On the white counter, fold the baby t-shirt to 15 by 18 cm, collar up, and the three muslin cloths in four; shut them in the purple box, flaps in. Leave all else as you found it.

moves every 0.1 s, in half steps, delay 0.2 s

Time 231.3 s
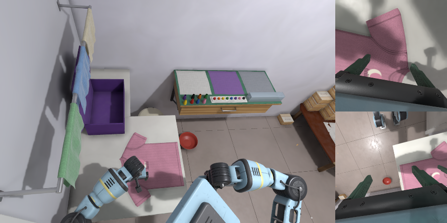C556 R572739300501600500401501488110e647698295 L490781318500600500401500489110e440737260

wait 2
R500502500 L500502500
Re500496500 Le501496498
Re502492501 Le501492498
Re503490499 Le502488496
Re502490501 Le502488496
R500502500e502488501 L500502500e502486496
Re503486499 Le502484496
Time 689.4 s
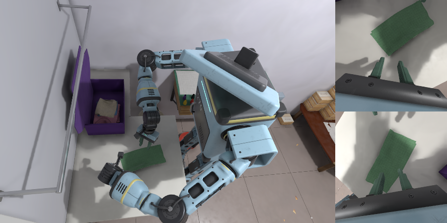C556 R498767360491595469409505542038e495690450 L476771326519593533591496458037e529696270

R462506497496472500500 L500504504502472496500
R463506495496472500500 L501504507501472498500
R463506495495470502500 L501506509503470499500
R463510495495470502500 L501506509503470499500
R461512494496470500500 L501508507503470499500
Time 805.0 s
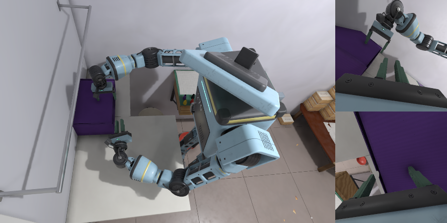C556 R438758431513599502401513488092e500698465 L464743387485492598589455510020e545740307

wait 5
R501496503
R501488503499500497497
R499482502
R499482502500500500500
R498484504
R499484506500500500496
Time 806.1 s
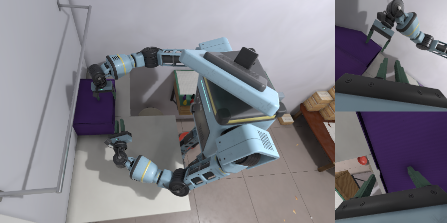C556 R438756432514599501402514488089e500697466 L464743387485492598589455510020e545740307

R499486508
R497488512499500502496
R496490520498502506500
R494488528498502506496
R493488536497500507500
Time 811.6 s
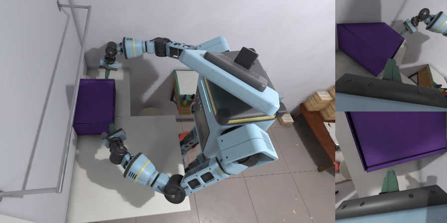C556 R428764479479595477404476489000e516700494 L452751384468535588585470543000e537731297

L482514497480492502500
L484516497480492500500
L485518500480494500500
L482518501480494502500
L483518499480492500500
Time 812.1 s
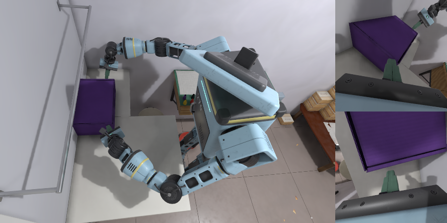C556 R428764479479595477404476489000e516701494 L448756383461551577581480555000e532727297

L485518500480492500500
L487518501480492500500
L486520503480494500500
L485518500480494500500
L487520501482492501500
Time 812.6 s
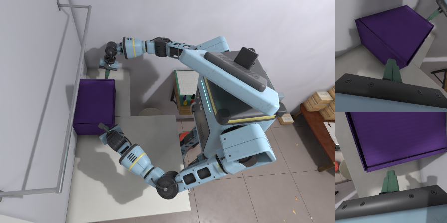C556 R428764479479595477404476489000e516701494 L444761384456563563578491562000e528724302

L488516503484494502500
L495510502
L497502501497498501500
hold
hold
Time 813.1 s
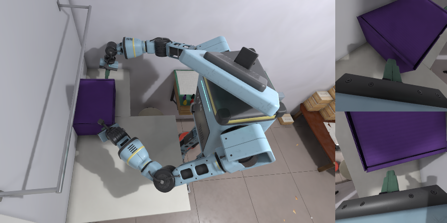C556 R428764479479595477404476489000e516701494 L441765384453571553575500566000e526722306

R502500496 L499500502
R501500494 L499500506
R501500492 L499500508
R500500489 L499500506
R500500489 L499500506
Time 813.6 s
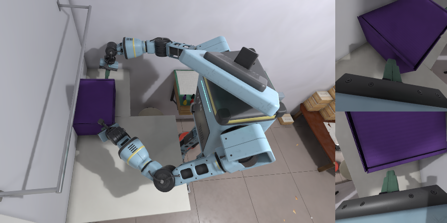C556 R429764479479595477404476489000e516701494 L441765385453571553574500567000e526722307

R500500489 L501500509
R501500492 L501498509
R501500492 L499498508
hold
hold
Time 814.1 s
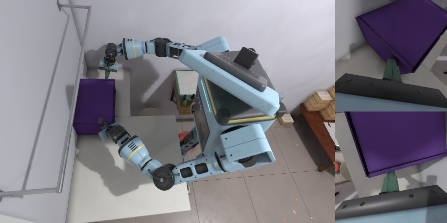C556 R429764476479595477404476489000e517701494 L441765386453571552574500567000e526722308

hold
R501500494
R502500494 L502498505
R505500493 L504498506
R507500494 L508500506
R509500493 L510498507
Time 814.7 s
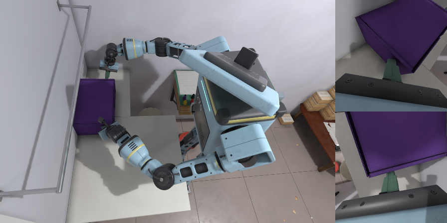C556 R429764476479595478404476489000e517701495 L441765386452571552574500567000e526722308

R513500495 L515498506
R518500495 L518498508
R521500496 L522498510
R524500495 L525498508
R524500495 L525498508
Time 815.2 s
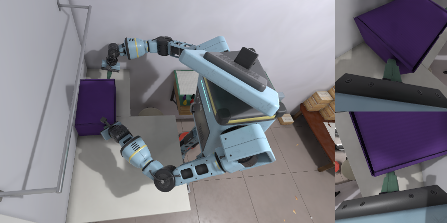C556 R433764477479595478404476489000e521701499 L445765387452571552574501567000e527724306

R526502496 L525498508
R524500495 L525498508
R524500495 L525498508
R522500494 L522498510
R519500495 L521498511
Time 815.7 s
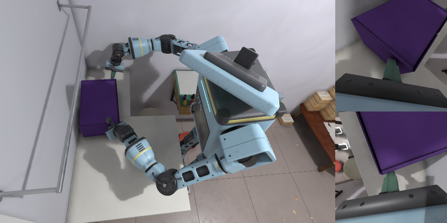C556 R439764478479595478404476489000e526700504 L451765387452571552574501567000e530726303

R516500494 L518498510
R514502493 L514498508
R509500493 L509498508
R508500492 L508498508
hold
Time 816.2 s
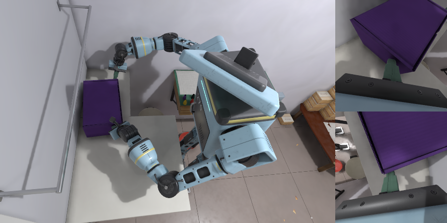C556 R443764478479595478404476489000e529699507 L455765388452571552574501567000e532728301

R501500492
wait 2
R499498502 L503498499
R496498509 L506496492
R496496514 L509492484
R497494512498500499510 L511492481500500500510
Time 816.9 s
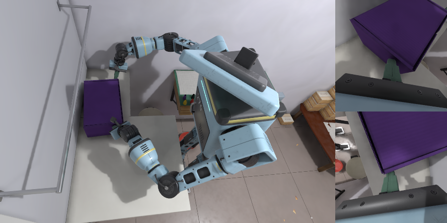C556 R443764479479595477404476489000e529699507 L455765388453571552574500567000e532728300

R501484509 L513488480
R502472505500500500512 L516480479501500498511
R506454502 L521470476
R507446503500500500510 L524466475500500500510
R508442501 L526464476
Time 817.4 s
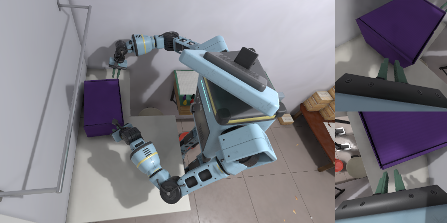C556 R443759481479595477404476489020e530697509 L459761382453571553574500567020e535728293

R508444501500500500513 L525464478500500500512
R510450498 L524468480
R510454498500500500512 L522470479500500500513
R511458494 L521470481
R513460490500500500513 L522470479500500500512
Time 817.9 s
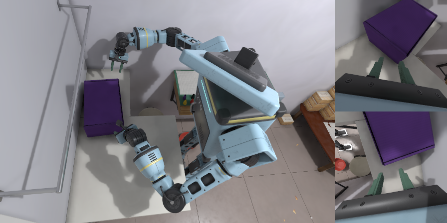C556 R446745481479595477404476489050e532691512 L466752376453571553574500567049e537726285

R514462487 L523470482
R514462482498500499512 L523470482500502500513
R518462479 L523470482
R519464476500500500513 L523470482500500500512
R520464474 L523472482
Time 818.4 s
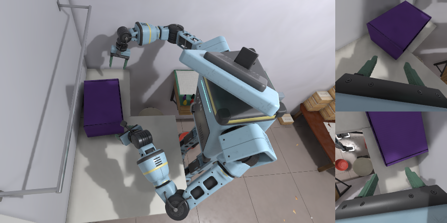C556 R450734478479595477404476489080e535688514 L472744371453570553575500566080e540724279

R521466472500500500512 L524472484501500498513
R522468470 L522472484
R522472470 L522474485500500500500
R515482480 L513486490
L505496498
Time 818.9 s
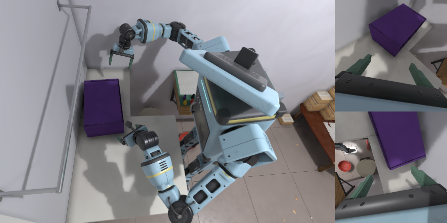C556 R455725471479595477404476489105e536685516 L478736366453571553575500567105e542721273

hold
hold
hold
hold
hold
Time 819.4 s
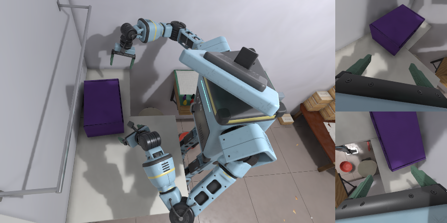C556 R457724469479595477404476489105e536685516 L480735365453571553575500567105e542721273

hold
hold
hold
hold
hold
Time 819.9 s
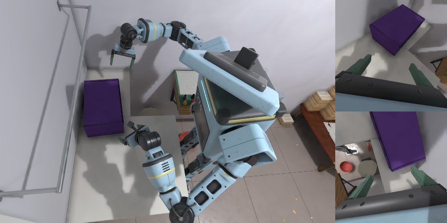C556 R457724469479595477404476489105e536685516 L480735365453571553575500567105e542721273

hold
hold
hold
hold
hold
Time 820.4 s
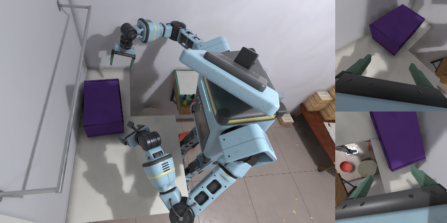C556 R457724469479595477404476489105e536685516 L480735365453571553575500567105e542721273

done
